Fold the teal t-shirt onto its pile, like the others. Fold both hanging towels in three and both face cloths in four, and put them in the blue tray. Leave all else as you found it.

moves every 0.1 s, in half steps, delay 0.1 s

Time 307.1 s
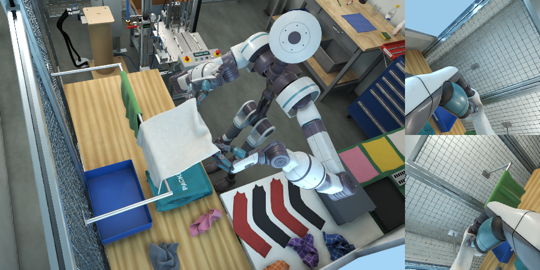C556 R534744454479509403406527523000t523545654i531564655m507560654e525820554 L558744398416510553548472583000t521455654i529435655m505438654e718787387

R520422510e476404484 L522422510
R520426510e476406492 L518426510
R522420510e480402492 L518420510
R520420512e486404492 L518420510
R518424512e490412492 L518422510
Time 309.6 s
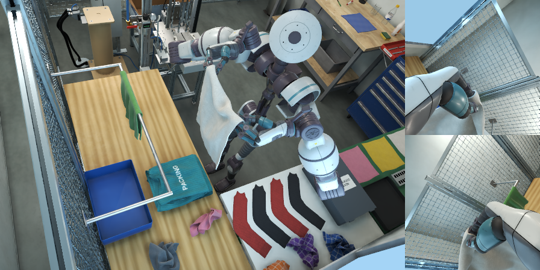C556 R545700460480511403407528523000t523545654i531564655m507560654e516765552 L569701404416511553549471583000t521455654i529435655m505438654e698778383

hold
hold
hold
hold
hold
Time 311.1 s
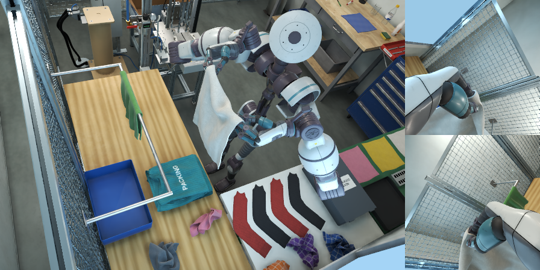C556 R545700460480511403407528523000t523545654i531564655m507560654e516765552 L569701403416511553549471583000t521455654i529435655m505438654e698778383

hold
hold
hold
hold
hold
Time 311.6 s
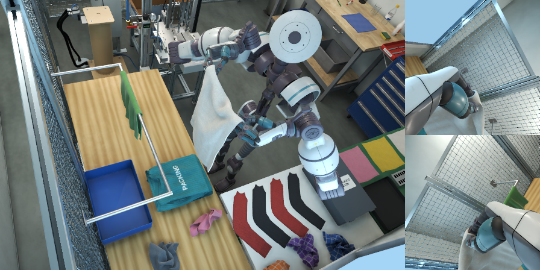C556 R545700460480511403407528523000t523545654i531564655m507560654e516765552 L569701403416511553549471583000t521455654i529435655m505438654e698778383

hold
hold
hold
hold
hold
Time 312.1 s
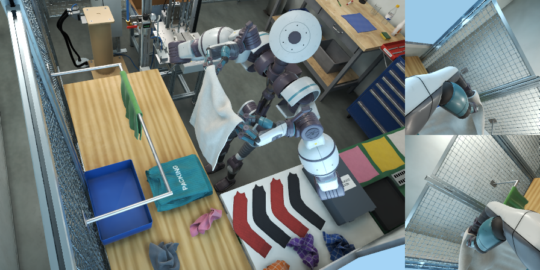C556 R545700460480511403407528523000t523545654i531564655m507560654e516765552 L569701403416511553549471583000t521455654i529435655m505438654e698778383

hold
hold
hold
hold
hold
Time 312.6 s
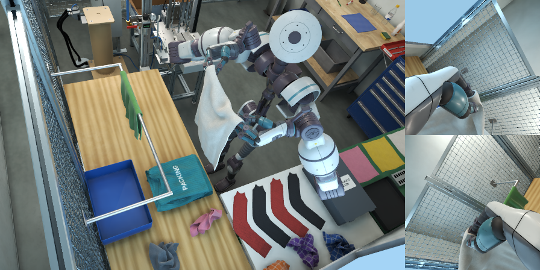C556 R545700460480511403407528523000t523545654i531564655m507560654e516765552 L569701403416511553549471583000t521455654i529435655m505438654e698778383

hold
hold
hold
hold
hold
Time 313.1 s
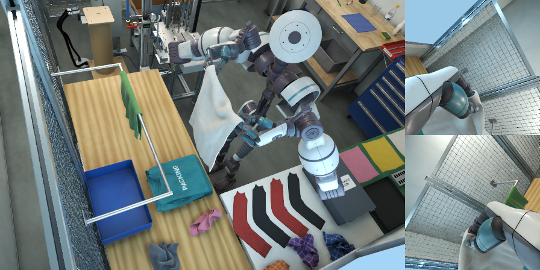C556 R545700460480511403407528523000t523545654i531564655m507560654e516765552 L569701403416511553549471583000t521455654i529435655m505438654e698778383

hold
hold
B499497499
B497493497
B495487495
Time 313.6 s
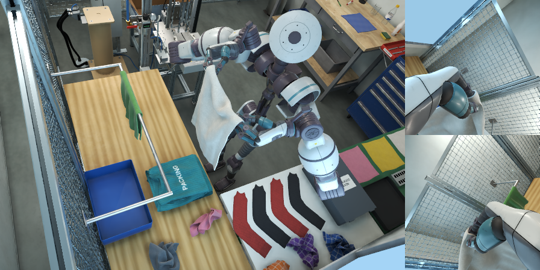C556 R545700460480511403407528523000t523545654i531564655m507560654e516765553 L569701404416511553549471582000t521455654i529435655m505438654e698778383

B493482493
B490477491
L498496508500498500500 B488473489
B487469488
B487466487
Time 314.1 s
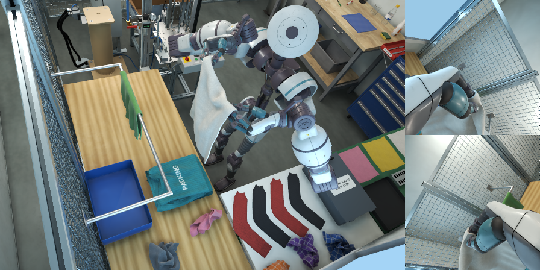C556 R541700474477511403407528525000t523545654i531564655m507560654e515765568 L563701417418511555551471581000t521455654i529435655m505438654e691778393

B486464486
B485463485
B484463485
B484463485
B485464486
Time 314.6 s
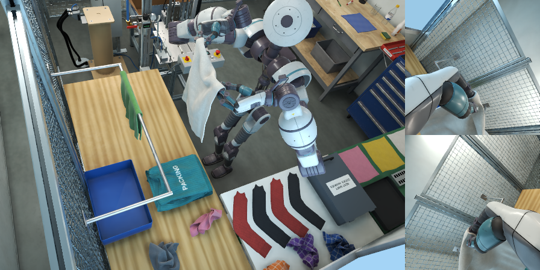C556 R534700501472511405409528530000t523545654i531564655m507560654e513765595 L553701442420511559554471579000t521456654i529435655m505438654e680778411

L502500500 B486466487
B487469488
B489472488
B491476490
B492480492
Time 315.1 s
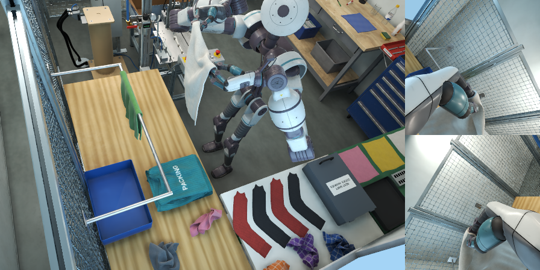C556 R530700526467511406410528534000t523546654i531564655m507560654e513765621 L546701467423511563558471576000t521456654i529435655m505438654e671778429

B494485494
B496491496
B498496499
hold
R500502492
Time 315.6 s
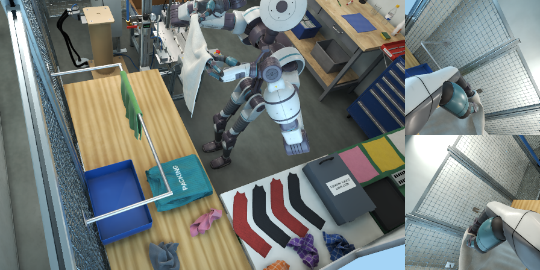C556 R528700536466511407411528536000t523546654i531564655m507561654e514765631 L543701477424511564560471575000t521456654i529435655m505438654e668778436

hold
hold
hold
hold
hold
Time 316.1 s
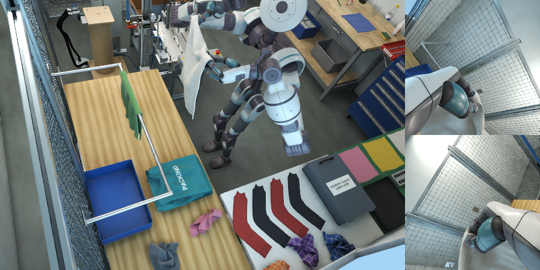C556 R528700535466511407411528536000t523546654i531564655m507561654e514765631 L543701476424511565560471575000t521456654i529435655m505438654e668778436

hold
hold
hold
hold
hold
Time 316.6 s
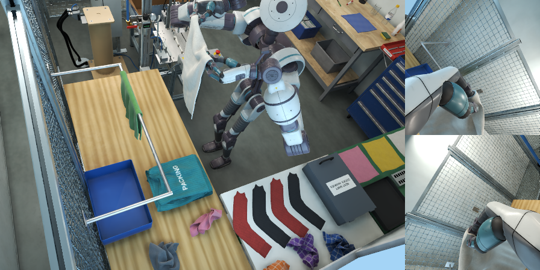C556 R528700535466511407411528536000t523546654i531564655m507561654e514765631 L543701476424511565560471575000t521456654i529435655m505438654e668778436

hold
hold
hold
R494506512500498500500 L500504512500498500500
R486516524500498498500 L496514526500498498500
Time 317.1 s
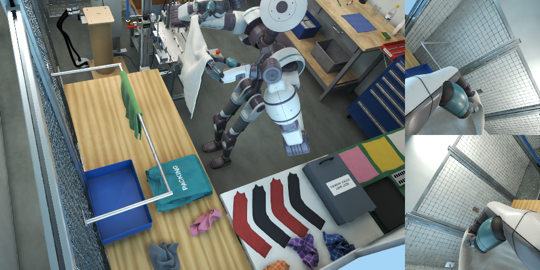C556 R528700535466511407411528536000t523546654i531564655m507561654e514765631 L543701476424511565560471575000t521456654i529435655m505438654e668778436

R472532540502496496500 L487530542502496496500
R461542550502494494500 L483544552502494496500
R459552552502492494500e493564568 L481552556502494494500
R461554548502492494500e497564572 L481552552502494494500
R465556546502494494500e501566570 L483554548500494494500
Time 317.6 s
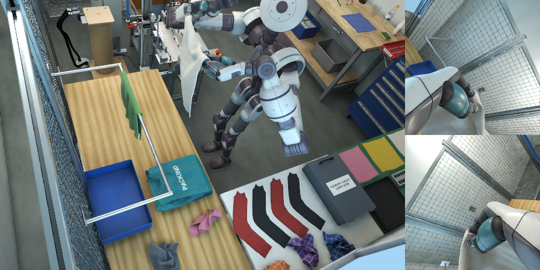C556 R521709545470513405411531532000t523546654i531564655m507561654e512777643 L541710486422513561555468577000t521456654i529435655m505438654e666780436

R467558544502494494500e505568566 L485558546500494494500
R469560542502494494500e507568566 L485560546502494494500
R469562542502492494500e511568566 L485560544502494494500
R471562542502492494500e517568566 L483564544502496494500
R474564540502494494500e521566566 L483564542502496494500
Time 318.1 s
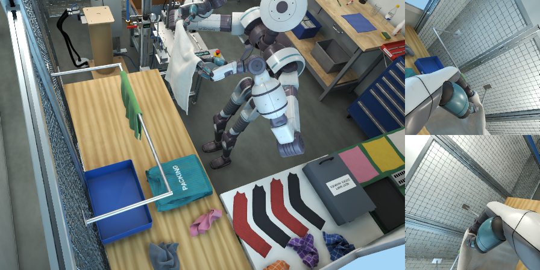C556 R513725556477516404410535527000t522545654i531564655m507560654e513795661 L536725498419516556549465580000t521455654i529435655m505438654e662783437

R480566536502496496500e525562564 L484566538502496494500
R480570534502498494500e527562562 L486570536502498494500
R482570532e529558560 L486570534502500494500
R482570532502500496500 L486570532502500494500
R482572530502500494500 L486574530
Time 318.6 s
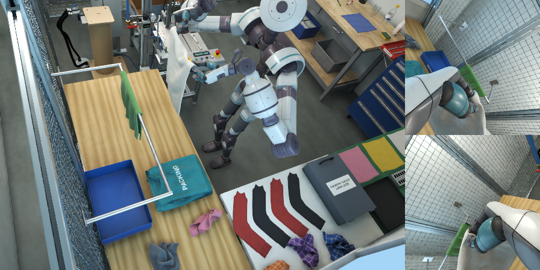C556 R507743566481519404411539525000t522545654i531564655m507560654e520812678 L532743508418518555545461580000t521455654i529435655m505438654e657789438

R484570530 L486572530500500496500
R486574528502500496500 L488572528502500494500e494526506
R486574526502500496500 L488574526502500494500e496526506
R488574526502500496500 L488574524502500496500e498530508
R490578524502500496500 L488580524502500496500e496536508
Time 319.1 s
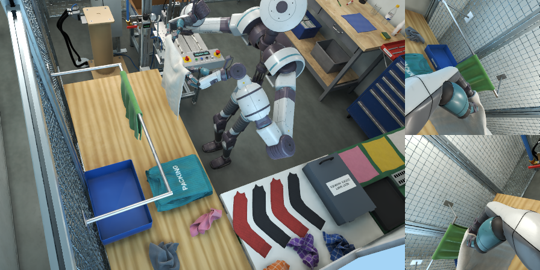C556 R503762574482521404413542526000t522545654i531564655m507561654e531826693 L528762515419521555543458580000t521455654i529435655m505438654e655797440

R490574522502500496500 L490576522502500496500
R490574520502500496500 L490574520500500496500
R494558516500500496500e541524543 L490560514500500496500
R498544512 L494544510
R500522506 L498522506
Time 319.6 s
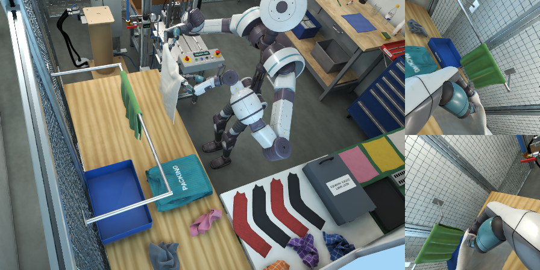C556 R500782579483523404414545526000t522545654i531564655m507561654e543836706 L525782521420523555542455579000t521455654i529435655m505438654e654806442

hold
hold
hold
R498502500
hold
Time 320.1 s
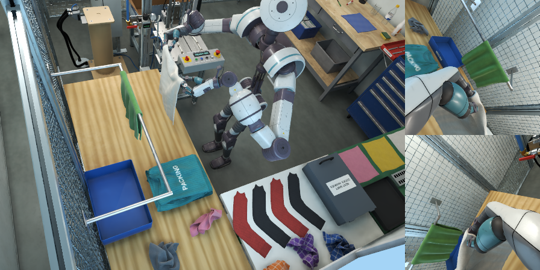C556 R500784580483523404415545526000t522545654i531564655m507561654e545837708 L525785521420523555541455579000t521455654i529435655m505438654e655808442

hold
hold
hold
hold
R500502500 L500502498
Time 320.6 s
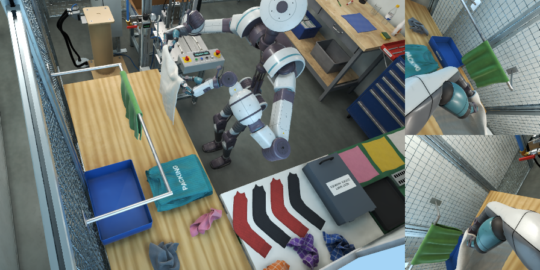C556 R500785580483523404415545526000t522545654i531564655m507561654e545837708 L525785521420523555541455579000t521455654i529435655m505438654e654808442

hold
R500502498 L500502500
hold
hold
hold
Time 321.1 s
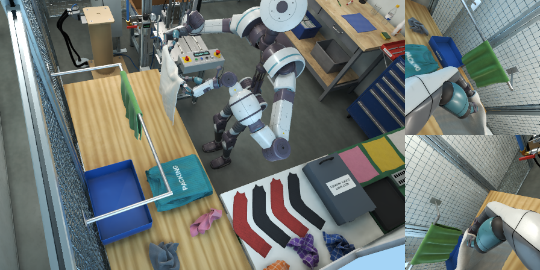C556 R500785580483523404415545526000t522545654i531564655m507561654e546838708 L525785521420523555541455579000t521455654i529435655m505438654e655808442

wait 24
R500514500 L500516498
R498532500 L498532498
R492552498 L494552496
R488562494 L488562494e520522504
R482570492 L484572490e520524506
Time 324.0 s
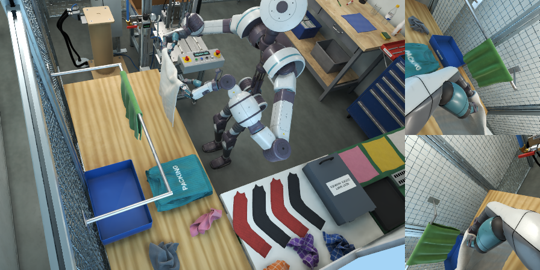C556 R499791580483523404415545526000t522545654i531564655m507561654e549841709 L524791521420523555541455579000t521455654i529435655m505438654e657811443

R478568492 L480570488502500500500e516526508
R472566490 L474566488e508528510
R466560486500502500500 L466562486e500528512
R458556481 L460558482e492528512
R452552481e502512486 L452552477e486526512
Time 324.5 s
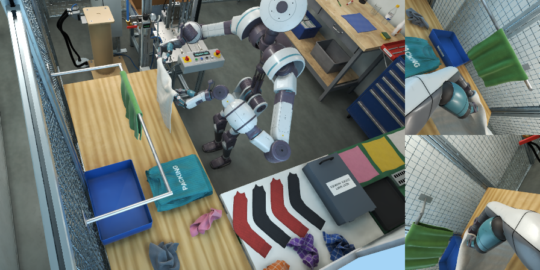C556 R493809577483523404415545526000t522545654i531564655m507561654e557849711 L518809518420523556542454579000t521455654i529435655m505438654e660818445

R448548479 L448548477e480524514
R446542479500500500500 L448544477e478522514
R446544479 L448544477e476522514
R446546479 L448548477e474524516
R446542479 L448544477e474522516
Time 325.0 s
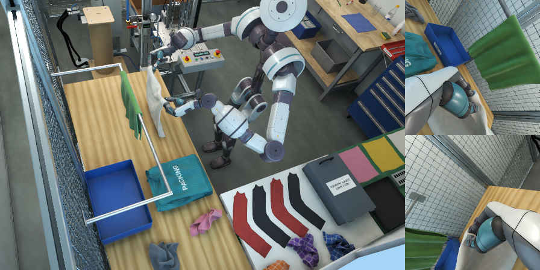C556 R480822571483524404415545526000t522546654i531564655m507561654e557852706 L504822512420523556542454579000t521455654i529435655m505438654e655824448

R448546479 L450548477e476522516
R450550479 L452550477e474522516
R448546479 L452546477e474520516
R448546481 L450546477e472518518
R450548481500502498500 L450548479
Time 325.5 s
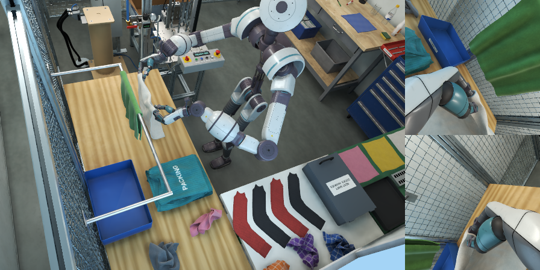C556 R466834565483524404415545526000t522546654i531564655m507561654e555855699 L491834506420523556542454578000t521455654i529435655m505438654e648829452

R450548481 L452550479500498498500
R450548479 L452550479
R450546479 L450548477
R450548479 L450550477e466512518
R450548481 L452550479
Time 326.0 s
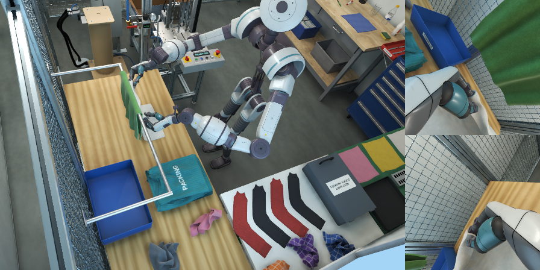C556 R453847560484524404415546526000t522546654i531564655m507561654e553857690 L477847500420524556541454579000t521455654i529435655m505438654e640834458

R448548481e482496468 L452548477
R448548481500502498500e482494466 L452548479
R450546481 L452548477500498498500
R450548479 L452550479
R450550479502500498500 L450548477
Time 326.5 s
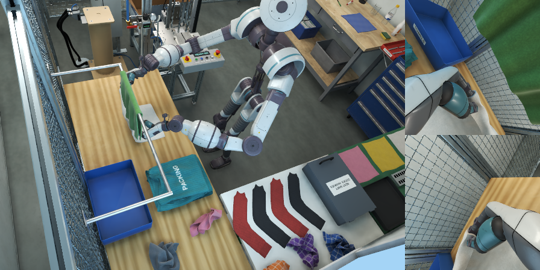C556 R439861555484524404416547526000t522546654i531564655m507561654e549856681 L464861495420524556541453579000t521455654i529435655m505438654e631837463

R450548479 L450550477500500498500
R448546481502502498500 L450548477502500496500e452492521
R450548481 L452548479e450492523
R448548481502502498500 L452548477500498498500e448492525
R450548479 L452550479500498496500
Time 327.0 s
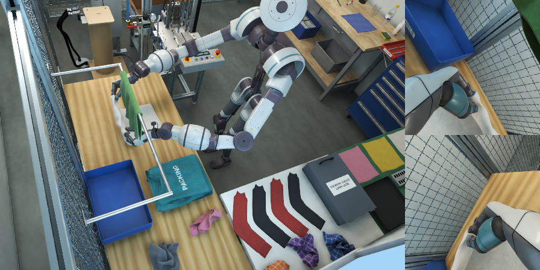C556 R426874549484526405416548526000t522546654i531564655m507561654e544854670 L451874489421525556540452578000t521455654i529435655m505438654e618836469

R448546479502502498500 L450548477
R448548481502502496500 L450548477
R452546481e471468440 L454548477500498496500
R460538486 L462538482
R470524490 L472524486
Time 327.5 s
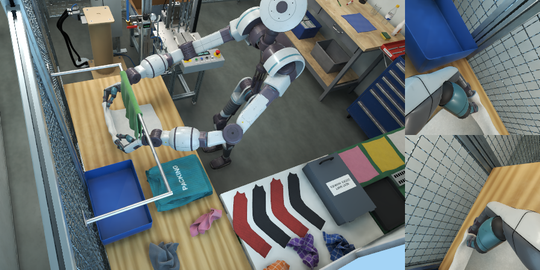C556 R414888544485527405417550527000t522546654i531564655m507561654e537848655 L439888484422526557539450577000t521455654i529435655m505438654e602832478

R484514496 L486514492
hold
L500500498
hold
hold
